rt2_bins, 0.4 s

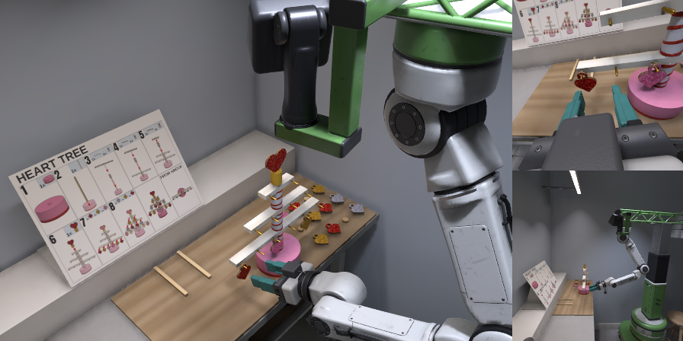R 640 28 106, 95 -1 -31, -1 -100 -1, 49. Base. Camera 169 640 962, 50 -64 -58, -81 -59 -4

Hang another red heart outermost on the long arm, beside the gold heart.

0 110 53 121 133 165 127 123 128 128 128
